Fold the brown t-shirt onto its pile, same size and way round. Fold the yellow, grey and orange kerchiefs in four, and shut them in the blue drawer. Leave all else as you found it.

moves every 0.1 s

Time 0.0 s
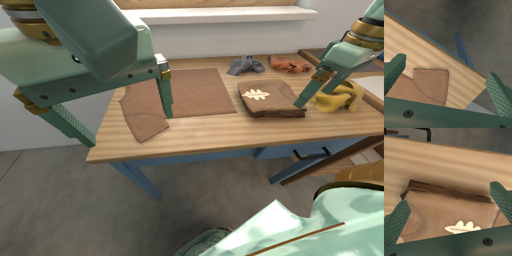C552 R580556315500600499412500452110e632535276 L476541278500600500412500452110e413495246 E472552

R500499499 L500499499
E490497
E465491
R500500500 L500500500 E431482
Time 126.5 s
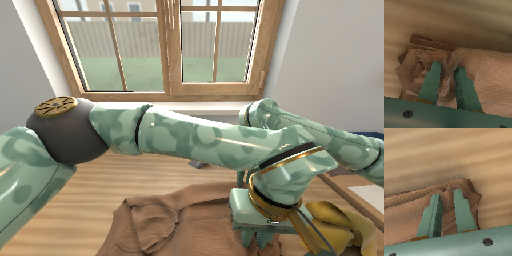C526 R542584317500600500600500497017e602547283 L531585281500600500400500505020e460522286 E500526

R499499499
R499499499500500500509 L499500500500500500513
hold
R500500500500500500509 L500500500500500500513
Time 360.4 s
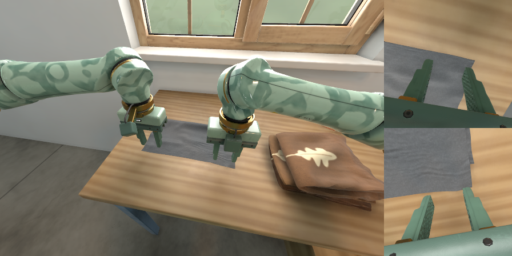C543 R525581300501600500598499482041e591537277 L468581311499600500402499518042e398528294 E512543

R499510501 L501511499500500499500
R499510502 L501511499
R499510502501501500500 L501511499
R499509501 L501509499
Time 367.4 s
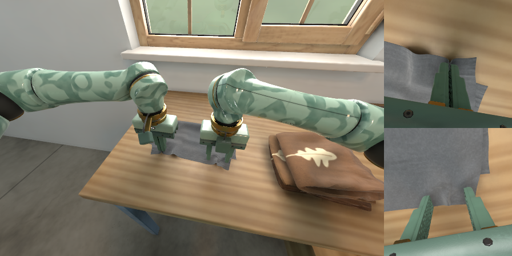C543 R521586303500600499598500482044e587541279 L475587312500600500402500518002e404531298 E512543

R500504500 L503501498
R500503500
L501500499
hold
R500499499
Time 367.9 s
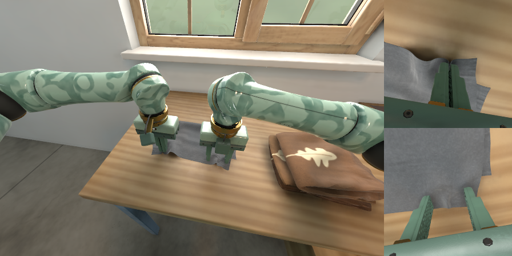C543 R521587303500600499598500482044e587542279 L476587311500600500402500518002e405531298 E512543

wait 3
R500501500
R500502499
R500502499
R500502499
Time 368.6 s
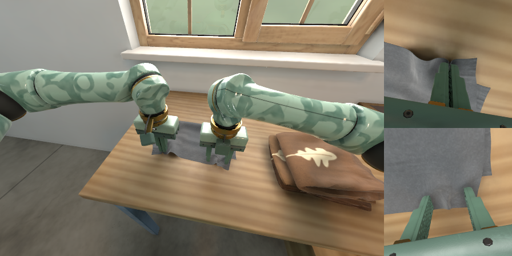C543 R522588303500600499598500482044e588542279 L476587311500600500402500518002e405531298 E512543

R500502500
R500502500
R500502499
R500502499501500500496
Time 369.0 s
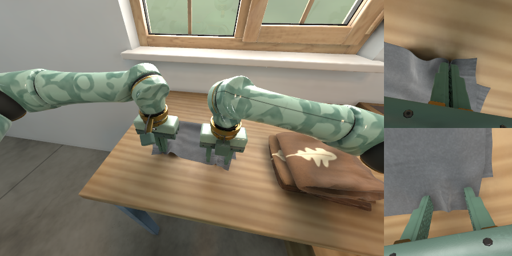C543 R522589303500600499598500482044e588543279 L476587311500600500402500518002e405531298 E512543

R500503499
hold
R500502500
R500502500500499500495
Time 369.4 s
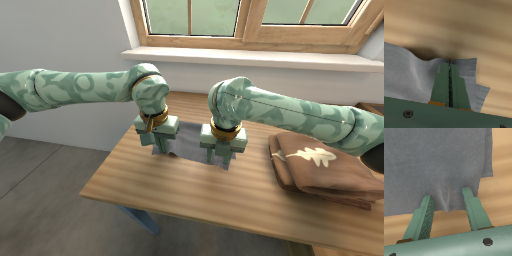C543 R522589303500600500598500482040e588543279 L476587311500600500402500518002e405532299 E512543

hold
R500502499500500500500
hold
R500502499500500500495
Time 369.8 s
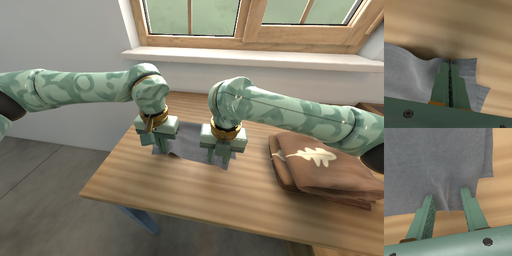C543 R521589303500600500598500482030e588543279 L476587311500600500402500518002e405532299 E512543

hold
hold
hold
R500502499500500500496
hold
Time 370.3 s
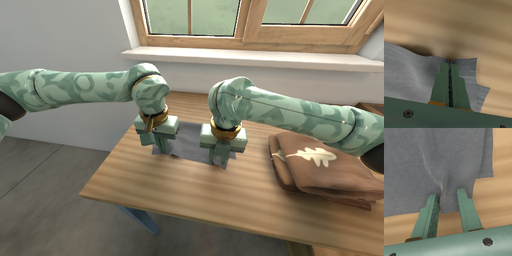C543 R521589303500600500598500482026e588543279 L476587311500600500402500518002e405532299 E512543

hold
hold
R500502499500500500495
hold
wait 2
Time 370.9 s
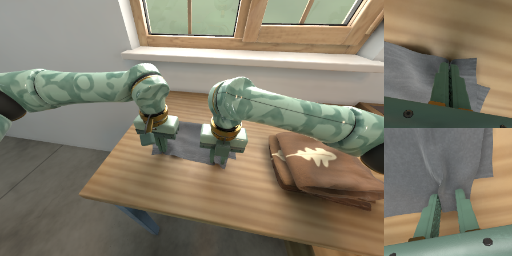C543 R521589303500600500598500482021e588543279 L476587311500600500402500518002e405532299 E512543

R500502499499500500495
hold
R500502500500500500500
hold
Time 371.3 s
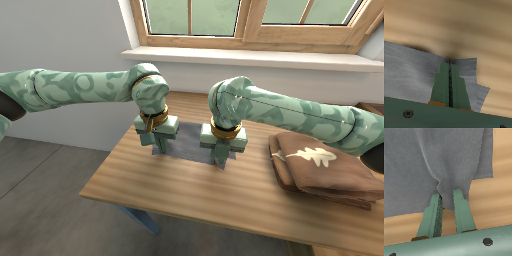C543 R521589303500600500598500482017e588543279 L476587311500600500402500518002e405532299 E512543

R500502499500500500496
hold
hold
hold
R500502499500500500494
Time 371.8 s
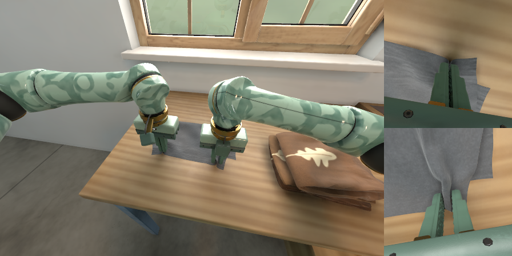C543 R521589303500600500598500482004e588543279 L476587311500600500402500518002e405532299 E512543

R500502499500500500494
R500502499500500500495
hold
hold
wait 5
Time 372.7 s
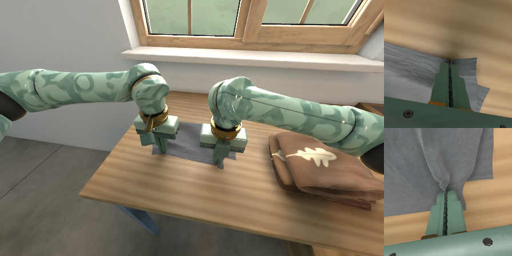C543 R521589303500600500598500482002e588543279 L476587311500600500402500518002e405532299 E512543

R500499500 L500497501
R500496501 L499494501
R499490502 L499491502500499500500
R499484503500500499500 L499488502
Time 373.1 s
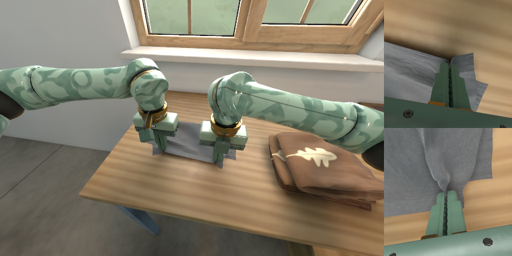C543 R521586304500600500598500482002e587542279 L476584312500600500402500518002e405530298 E512543

R500481505 L500486504
R500481507 L500484506
R500480509 L500482508
R500480510 L500481510
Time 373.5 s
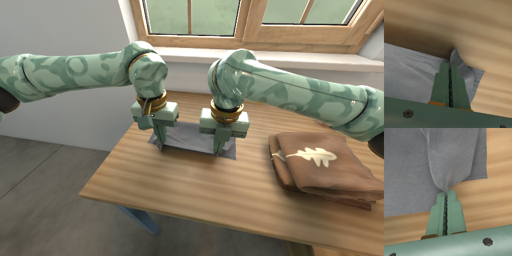C543 R521579307500600500598500482002e586536280 L476579314500600500402500517002e406527298 E512543

R501480511 L501481512
R502481513 L502481513
R502482514 L502482514
R502484515 L502482515500500500500
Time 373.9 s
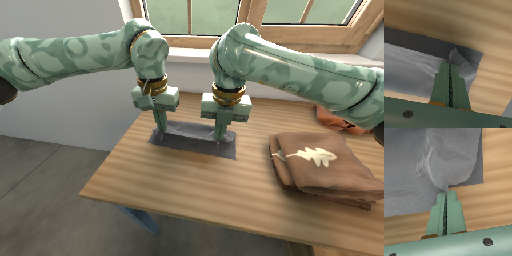C543 R522570313500600499598500482002e583530280 L476570321500600500402500517002e408522298 E512543

R502485516 L503484516
R503486517 L503486517
R503487520 L504487520
R503487523 L504487523
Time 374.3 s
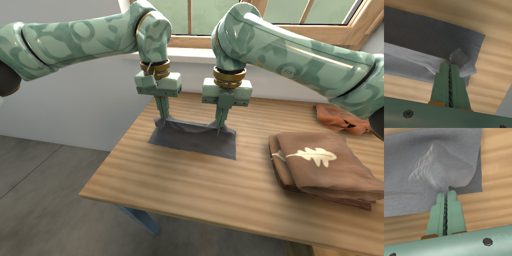C543 R523565321500600499598500482002e580527280 L478564329500600499402500517002e412518299 E512543

R504488525 L504488525
R504489525 L505489525
R504491523 L505490522
R503492519 L504492519
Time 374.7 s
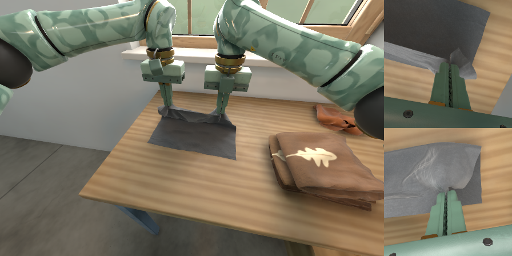C543 R525561330500600499598500482002e573525282 L479560338500600499402500517002e419515300 E512543

R502495512 L502495512
R501498505 L501499505
R499505496 L499505495
R498511488 L498511488
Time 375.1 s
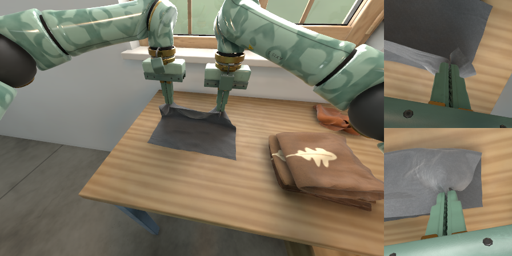C543 R525562332500600500598500482002e571525282 L479561340500600500402500517002e421515301 E512543

R498516483 L496516483
R497518481 L496518481
R497519481 L496518481
R497516483 L496517482
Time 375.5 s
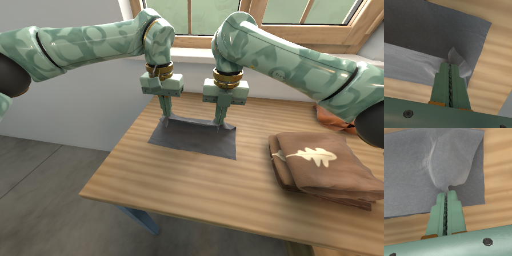C543 R524569325500600500598500482002e577530282 L478569333500600500402500517002e415519300 E512543

R497516484 L497516483
R497515484 L497516484
R497516484 L497516485
R498516485 L497515485
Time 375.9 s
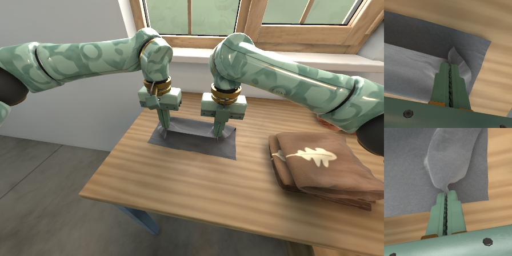C543 R522576319500600500598500482002e581534281 L477576326500600500402500517002e411523300 E512543

R497516485 L497516486
R498516485 L497516486
R498515487e505514499 L497515487
R498513490 L498513489
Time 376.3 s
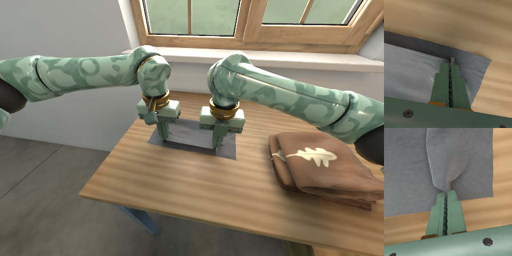C543 R522582314500600500598500482002e583539280 L476582321500600500402500518002e408527299 E512543

R498510492 L498510493
R499506494 L499507495
R500503497
hold
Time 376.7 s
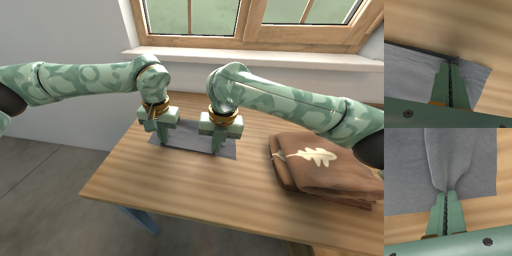C543 R521586311500600500598500482002e584541280 L476585319500600500402500517002e407529299 E512543

hold
R500499499
hold
R499499499 L499499499
R497499499
R494498499 L499500499
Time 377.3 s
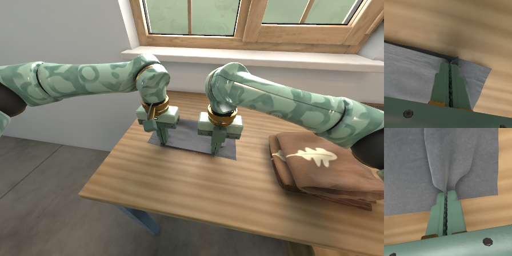C543 R520586311500600500598499482002e584541280 L475585319500600500402500517002e407529299 E512543

R492498499 L499500499
R491499500
R490499500501500501500
R490500499 L500500499
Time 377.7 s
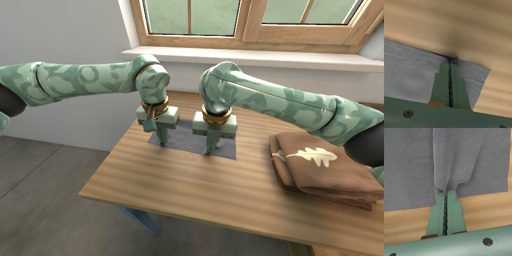C543 R516585311500600500598500482002e581541281 L475585319500600500402500517002e406529299 E512543

R490501499 L500501499
R491502500 L501502499
R492502500 L502503499
R494502500 L502502499
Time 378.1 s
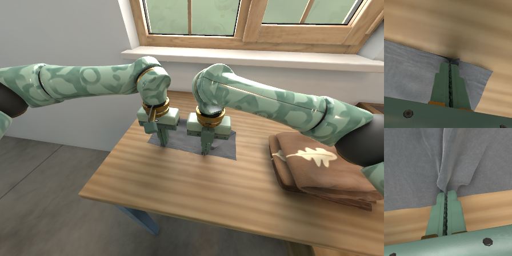C543 R513586311500600500598500482002e577541282 L476586319500600500402500517002e407530299 E512543

R496502500 L502501499
hold
R499500499
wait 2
R502499499
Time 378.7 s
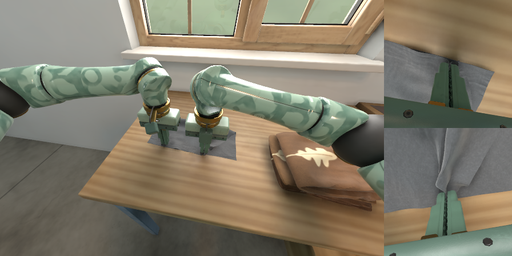C543 R512587312500600500598500482002e576542282 L476586319500600500402500517002e407530299 E512543

R504498499 L499499500
R507497499 L499498500
R509496499 L499497500500501500500
R511494499499500499500 L500496501
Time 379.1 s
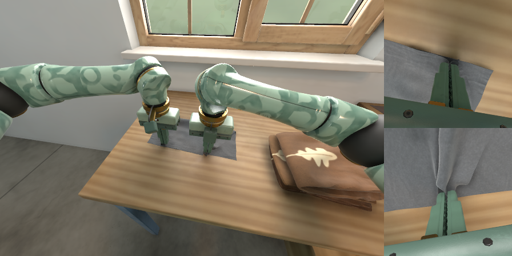C543 R515586311500600500598500482002e579541282 L476586319500600500402500518002e407530299 E512543

R511493499 L500494501
R511492499 L499493500
R510491499 L499492500
R509491499 L499491501
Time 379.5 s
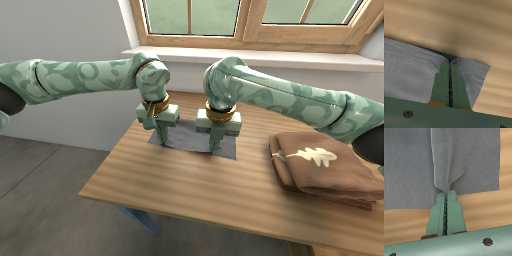C543 R519582311500600500598500482002e582539281 L475583319500600500402500518002e407528299 E512543

R507491499 L499491501
R505493500 L500492501
R504495500 L500494501
hold
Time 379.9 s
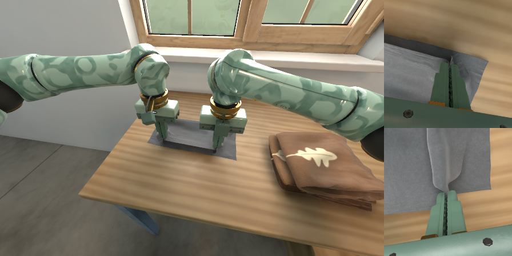C543 R522580311500600500598500482002e584537280 L475580320500600500402500518002e407527299 E512543

R501498499
hold
hold
hold
R501500499500500500528 L499500499501500501529
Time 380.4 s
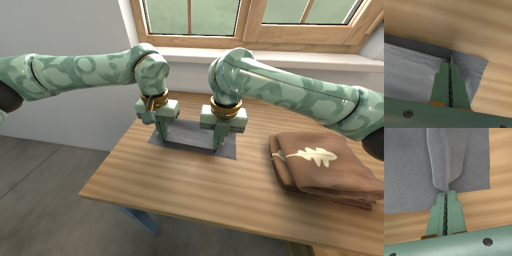C543 R522580311500600500598500482002e584536280 L476580320500600500402500518002e407526299 E512543

hold
L499499499500500500500
hold
hold
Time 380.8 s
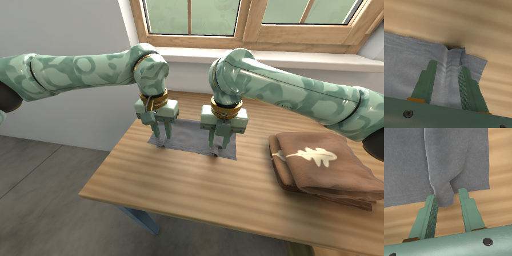C543 R522580311500600499598500482030e585537280 L475580320500600500402500518031e407526298 E512543

R502499499 L498499499
R504498499501500500509 L496498500500500500509
R506496499 L494496500
R506495498500499500505 L494495500501499501500
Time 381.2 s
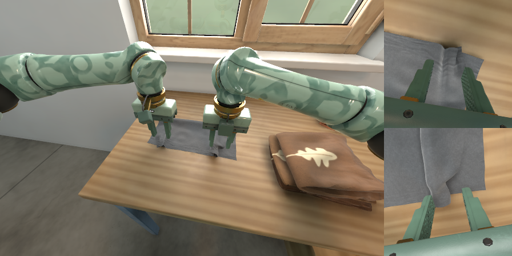C543 R524579311500600500598500482040e586536279 L473579320500600500402500518040e406526298 E512543

R506493498 L494493500
R505492499500500500500 L495491500500500500500
R503491499 L496490500
R502491499 L498490500
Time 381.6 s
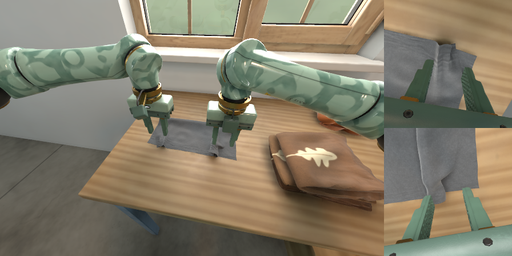C543 R525576311500600500598500482040e588534279 L472576320500600500402500518040e404524297 E512543

R501492499 L499491500
R501494499 L500493499
hold
hold
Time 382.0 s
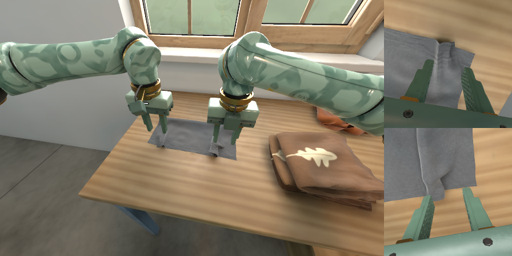C543 R526574310500600500598500482040e588532278 L471574320500600500402500518040e404523296 E512543

hold
R497500502 L501501500
R495501505500500500506 L503503501
R493504509 L504506501
R492506511500500500506 L505508501
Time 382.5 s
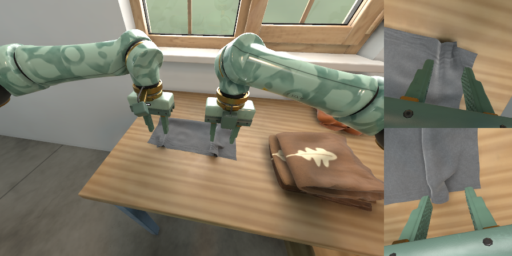C543 R524575313500600500598500482046e586533279 L473575321500600500402499518040e405524297 E512543

R490508512 L505511501e504510504
R491510512501500500500 L505512501500500500504
R492513510 L505514501
R495514508 L504514501
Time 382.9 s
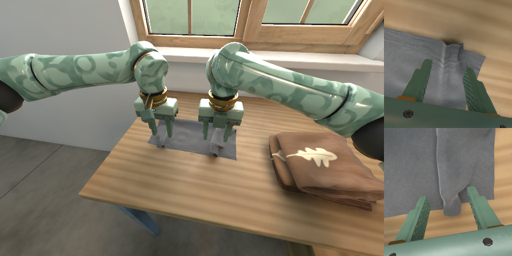C543 R521579318500600500598500482052e580537281 L475581322499600500402499518044e407527299 E512543

R497514505 L502513500
R498513503500501500503 L501511499
R498512501 L501509499
R499509500 L501506500
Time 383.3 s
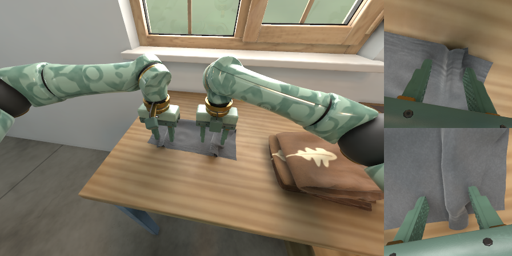C543 R520585320500600500598500482055e579541282 L475586322499600500402499518044e408530299 E512543

R500504500 L500503500
hold
hold
L500499499
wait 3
R500500499 L500500499
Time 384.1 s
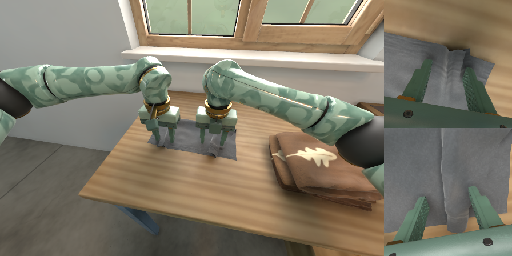C543 R520587320500600500598500482055e579542282 L475587322499600500402499518044e408530299 E512543

R500501499 L500501499
R499502499 L500502500
L500502500
R500501500
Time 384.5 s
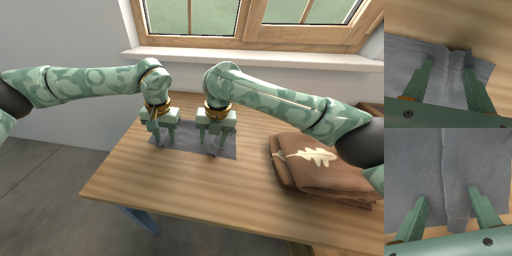C543 R519588320500600500598500482055e579543282 L475588322499600500402499518044e408531299 E512543

R500501500 L500501499
R500501500 L500501499
R501501499500500500508 L499501499500500500508
R503501499 L497501500
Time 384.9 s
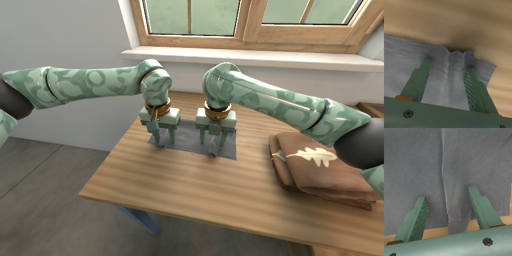C543 R520588320500600500598500482060e579543282 L475588322499600500402499518052e408531299 E512543

R505501498501500500511 L496501500500500500506
R505501498 L496501500
R505501498500500500509 L496501500500500500508
R505502499 L496502500
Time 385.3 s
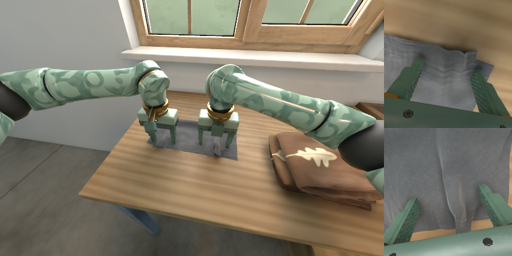C543 R521589319500600501598500482080e581544281 L474589322500600500402499518066e406532299 E512543

R505502499500500500508 L495502501500500500507
R505502499 L495502501
R505502499500500500509 L495502501500500500507
R506502499 L495502501
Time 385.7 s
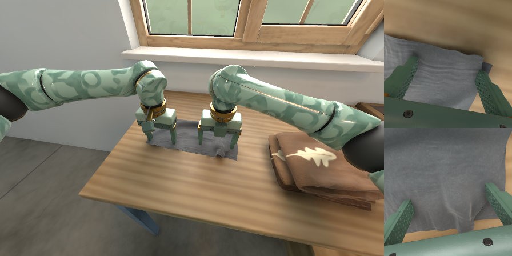C543 R523589319500600501598500482097e583544281 L472589323500600500402500518079e405532298 E512543

R505502499 L496502500
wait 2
L499502500
hold
R501499499 L499499500
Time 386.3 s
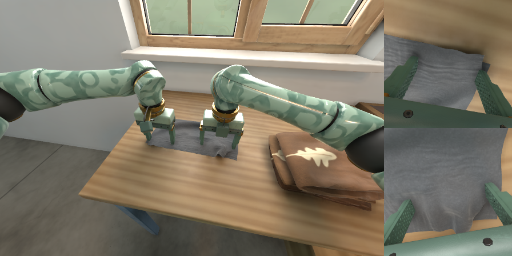C543 R524589319500600501598500482097e583544280 L471589323500600500402500518079e404532298 E512543

R501493499 L499494500
R500487499 L499487500500499499500
R500482500500500500500 L500479499499498498500
R499483500 L499476498497494497493
